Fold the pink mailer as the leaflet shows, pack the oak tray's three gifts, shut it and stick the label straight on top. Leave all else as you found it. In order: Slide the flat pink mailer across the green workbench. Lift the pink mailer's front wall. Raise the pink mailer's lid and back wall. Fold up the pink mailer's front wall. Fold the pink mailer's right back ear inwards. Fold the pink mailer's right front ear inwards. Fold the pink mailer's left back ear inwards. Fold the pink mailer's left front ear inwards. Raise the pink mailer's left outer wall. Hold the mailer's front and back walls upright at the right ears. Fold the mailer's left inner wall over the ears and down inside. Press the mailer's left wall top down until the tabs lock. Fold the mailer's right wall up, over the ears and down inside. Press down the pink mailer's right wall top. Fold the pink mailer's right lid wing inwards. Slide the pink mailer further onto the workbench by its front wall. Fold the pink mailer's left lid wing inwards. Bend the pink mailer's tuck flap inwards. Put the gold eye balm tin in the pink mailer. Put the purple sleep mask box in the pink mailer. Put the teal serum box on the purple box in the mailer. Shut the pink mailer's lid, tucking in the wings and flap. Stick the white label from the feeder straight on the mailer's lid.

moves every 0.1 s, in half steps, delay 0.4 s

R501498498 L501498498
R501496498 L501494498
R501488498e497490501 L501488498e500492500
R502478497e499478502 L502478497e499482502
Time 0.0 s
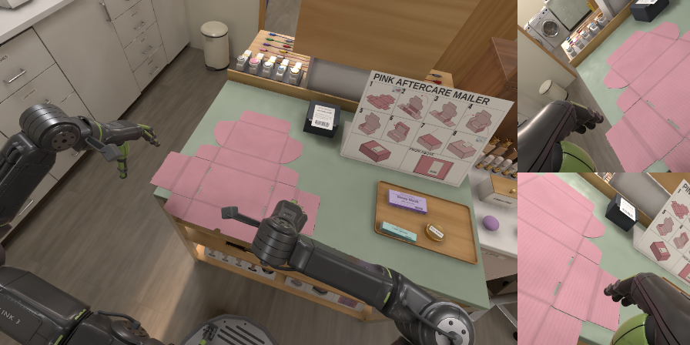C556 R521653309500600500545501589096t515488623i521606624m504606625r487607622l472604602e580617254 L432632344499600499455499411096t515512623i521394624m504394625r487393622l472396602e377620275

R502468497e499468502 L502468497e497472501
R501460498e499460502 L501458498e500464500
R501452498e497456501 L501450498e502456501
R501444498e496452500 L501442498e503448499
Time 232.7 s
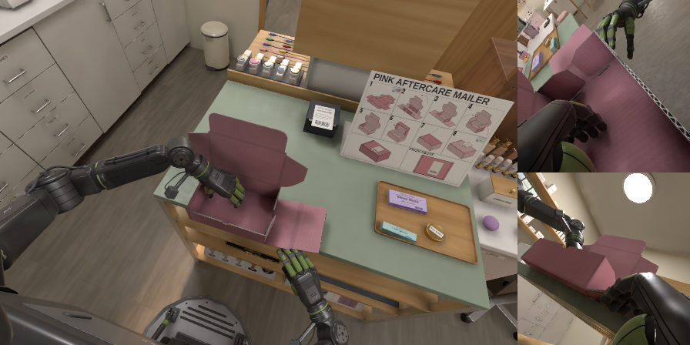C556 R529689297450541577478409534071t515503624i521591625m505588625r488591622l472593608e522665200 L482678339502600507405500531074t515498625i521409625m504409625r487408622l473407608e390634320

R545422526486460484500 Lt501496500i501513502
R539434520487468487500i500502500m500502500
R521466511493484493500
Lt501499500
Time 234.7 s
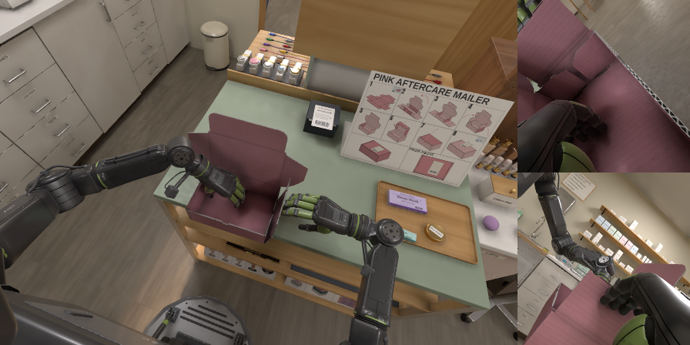C556 R532655315428566523437424519072t515503624i521589626m504591625r488591622l472593608e557649235 L482677340503600507405500531072t515497624i521409625m504409625r487408622l473407608e390634320

R496500502
R497500505 Lt500500501i500510501
hold
Ri499500499 Lt500499500
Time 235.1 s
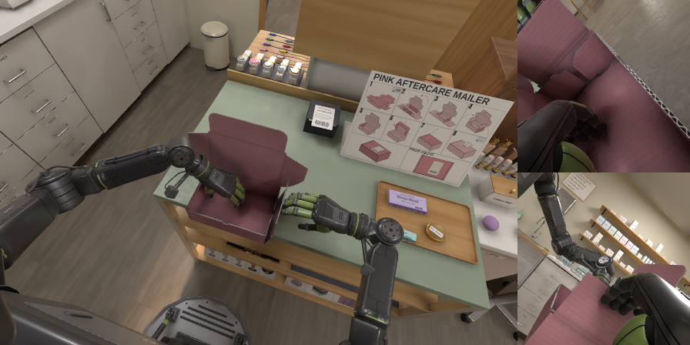C556 R532655315428565523438424519073t515503624i521591625m504591625r488591622l472593608e557649235 L482677340503600507405501532074t515498624i521410625m504409625r487408622l473407608e390634320

hold
hold
R482500505t500511500i500489500m500489500r500490500l500487501
R466500509t500512500i501485501m500488500r500489500l500485501
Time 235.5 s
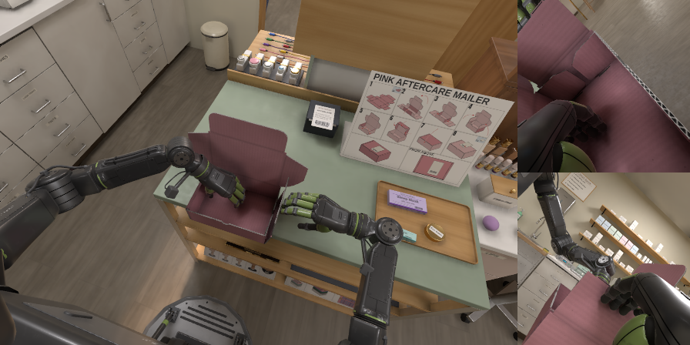C556 R532655316428565523438424519073t515503624i521592626m504591625r488591622l472593608e557649236 L482677339502600507405500532073t515498625i521410625m504409625r487408622l473407608e390634320

R460502510t500512500i501486501m500488500r500489500l500487500 Li501510501
R462504512t500510500i500489500m500488500r500488500l500496500
R466508512t500509500i500494500m500495500r499495500l500495500 Lt500499500
R469512511t500502500i500496500m500495500r500494500l500496500
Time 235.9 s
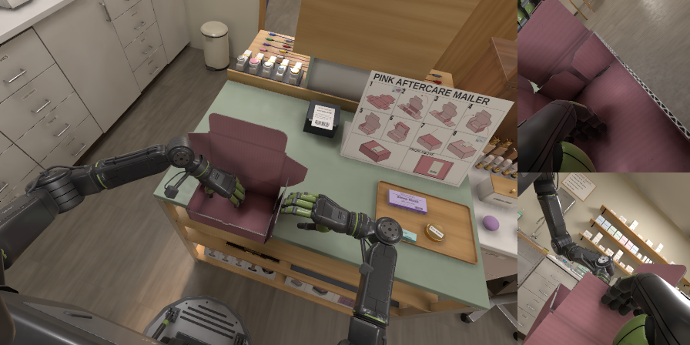C556 R530655316428565523438424519061t515509624i520584625m504585626r488585622l473584609e556650236 L482677339503600507405500532074t515498625i521409625m504409625r487408622l473407608e390634320

R473514509t500503500
R474518507499500497500i500498500m500498500
R477520507498500496500t501510498i500494499m500497499 Lt500498500
R482522505498500496500t501517496i500490498m500495499
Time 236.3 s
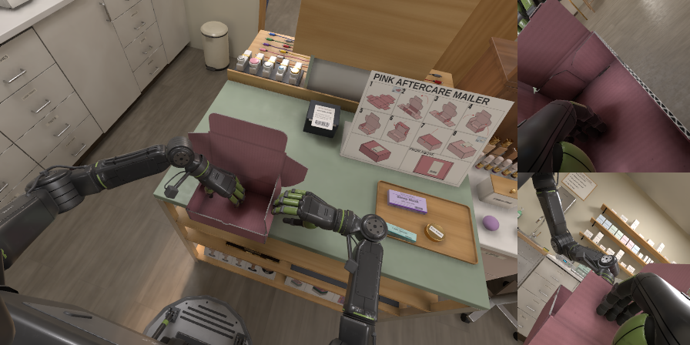C556 R523656318428565523438424519035t515521624i521571625m504573625r487574622l473575609e553652237 L482677339503600507405500532073t515498624i521409625m504409625r487408622l473407608e390634320

R488522504497500493500t500499500i500499500m500500501
R488520504498500492500i500502500m500502500 Lt501498500
R487520506498500492500t499491502m500502500
R490518505497500493500t500495501m500502501
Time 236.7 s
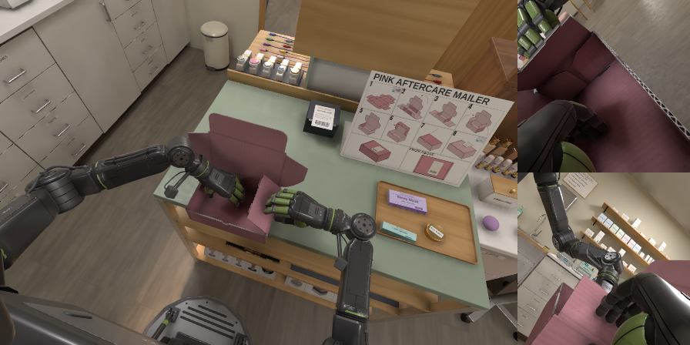C556 R518659320428566523437425519027t515527624i521569625m504569625r488571622l473573609e551653237 L482677339503600507405500532073t515498624i521409625m504409625r487408622l473407608e390634320

R492516502495500492500t500497501
R493516503496500491500m500501501e509496496
R494514501498500492500t501505500i500499500r500495500l500495500 Lt501500500i501510500
R496510502497500493500t501511498i500497499m500498499
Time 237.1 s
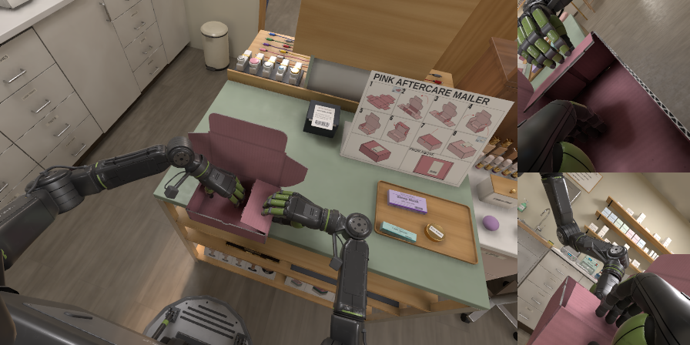C556 R517663320432570522433428520032t515523624i521570625m504570624r488571622l473573609e551653237 L482677339503600507405501532072t515497624i521410626m504409625r487408622l473407608e390634320

Rt501510498
Rt501508498i500496499m500497499 Li501510501
Rt501506499r500497499
hold
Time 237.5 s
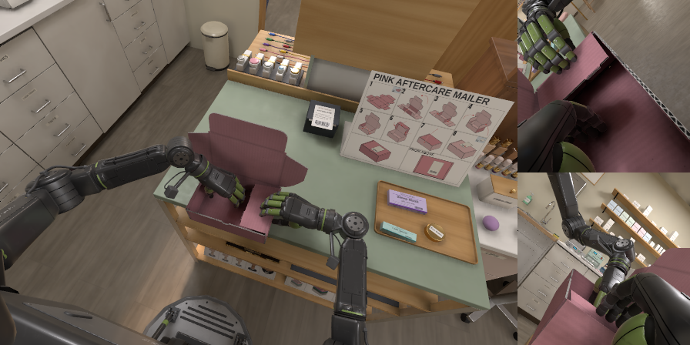C556 R517665320436573521430432521035t515521625i521571625m504572626r488568622l473570609e552653237 L482677339503600507405500532072t515496624i521409625m504409625r487408622l473407608e390634320

hold
R493502507492500479500t501507499
R489502514486500455500m500499500
R488502516484500447500 Lt500500501
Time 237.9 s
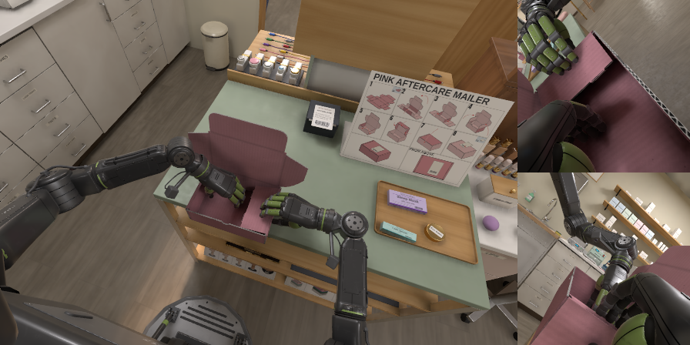C556 R517665320436574521429433522031t515523624i521570625m504570625r488567622l473568609e552652237 L482678339503600507405500532072t515497624i521409625m504409625r487408622l473407608e390634320

R489504514484502450500t498507499r500499500 Li501510502
R491508511486502455500
R492510509488502459500m500499500 Lt501501500
R496512507489500465500t497506499
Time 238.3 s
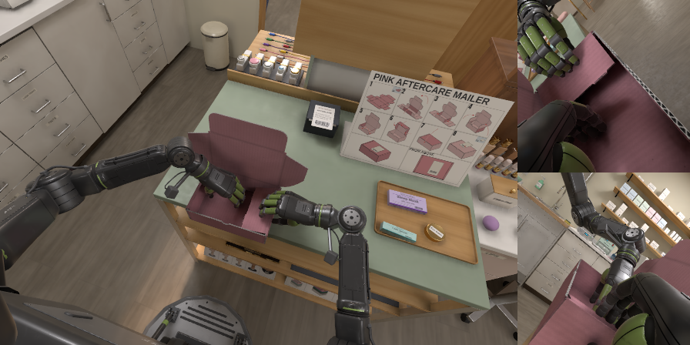C556 R516666321453587515417451525031t517523624i521569624m504570625r488566621l473568609e557648240 L482678339503600507405500532072t515497624i521409625m504409625r487408622l473407608e390634320

R500512504490500470500
R501512503491500477500t498506499m500498500l500498500 Lt501502499
R504512500495500482500i500497501r500499500 Li501510500
R504510500496500488500
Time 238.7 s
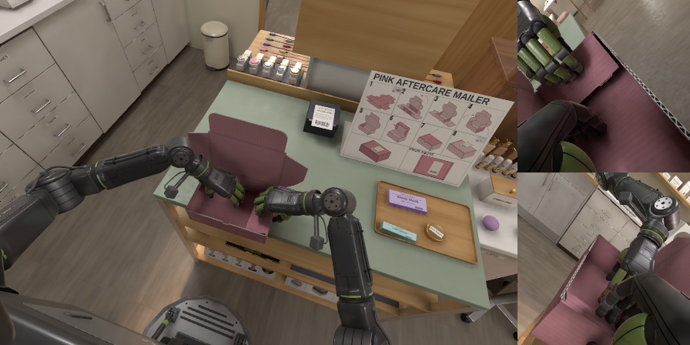C556 R516667322483598507406482529029t516524624i521568624m504569625r488566621l473568609e559643246 L482677339503600507405500531072t515496625i521409626m504409625r487408622l473407608e390634320

Rt500506499i499496500m500497500r500498500l500499500 Lt499500500
R503504499498500496500t500507498i499494498m500496499l500498500
Rt501508498i500493498m500496499r500498499
Rt501509498m500496499r500497499l500498500
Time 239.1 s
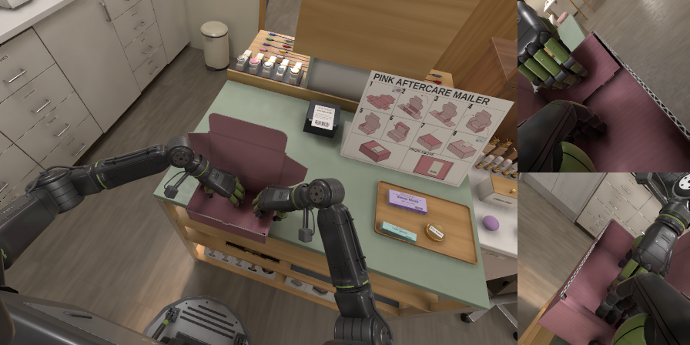C556 R517669322498600502404497529024t514528624i521567625m504568625r488565621l473566609e559641249 L482677340503600507405501532073t516497624i521409626m504409625r487408622l473407608e390634320

R502500501i500494499
Rt501509498i499494499m500497499
Rt501511497i499493498m500496499l500499500
Rt501512497i500492498r500498500
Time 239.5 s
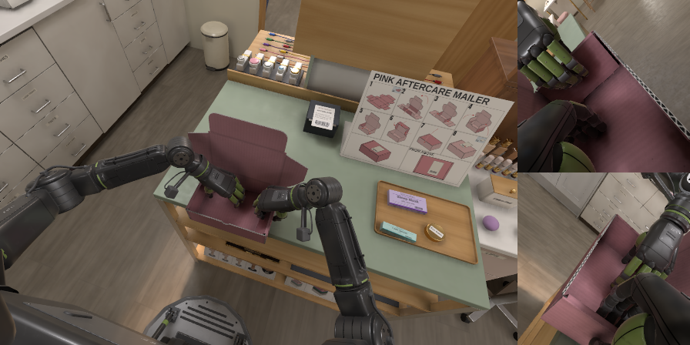C556 R517670322500600501404500529019t514531623i521565625m504565624r488564621l473564609e559641249 L482678340503600507405500531074t515498624i521409625m504409625r487408622l473407608e390634320

Rt502513496i500491497m500495498l500499500 Lt499499501i501511501
Rt502514496i500490497r500497499l500499500
Rt502515495m500494498r500496499l500499500
Rt502517495i499489497 Lt499499500
R500500500t502518494
Rt502519494i499488497m501494498l500499500
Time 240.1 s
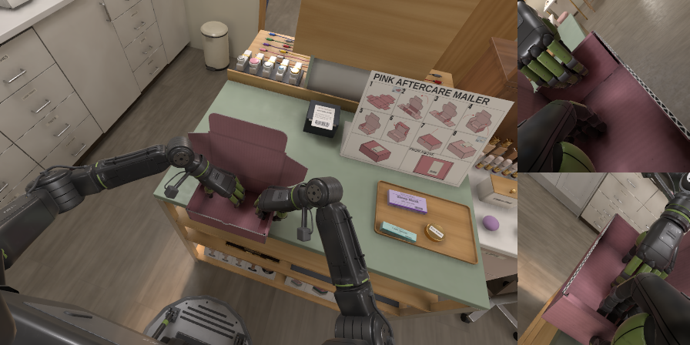C556 R517670322500600501404500529016t514532623i521563625m504564624r488563621l473563609e560641249 L482677340502600507405500531074t515498625i521409625m504409625r487408622l473407608e390634320

Rt503520493i499487496m501493498
Rt503522492i499486495r501496499
Rt503523492i500485495m500492497l500499500 Lt498499499
Rt503524491i500485495
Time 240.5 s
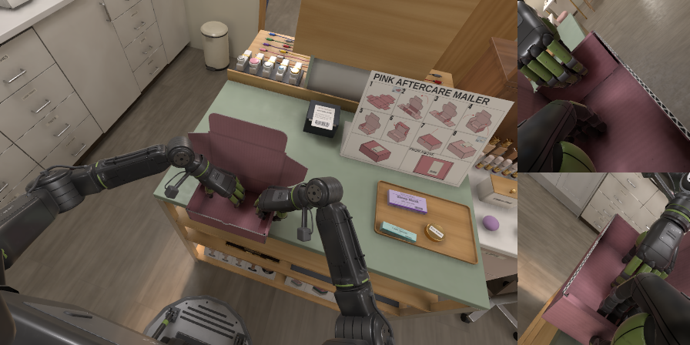C556 R517669322500600501404500529015t514533623i521563625m504563624r487562621l473562609e560641249 L482677340502600507405500531073t515497625i521409625m504409625r487408622l473407608e390634320

R499498502t503525490m500492497r500496499 Lt499498499
Rt503526489i499485494
R499496502t504527489i499484494r500495498 Lt500499500
Rt504528488m500491496
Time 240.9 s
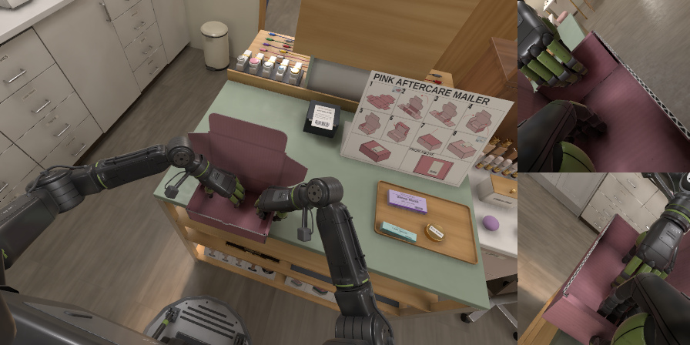C556 R518669322500600501404500529014t514533624i522562625m504562625r488561621l473560609e560641249 L482677340503600507405500531073t514497624i521409625m504409625r487408622l473407608e390634320

R499494502t504529487i499483493
Lt500500501
Rt504531486i498482493m501491496
hold
Rt504533485i499481492m501490496 Lt501500500
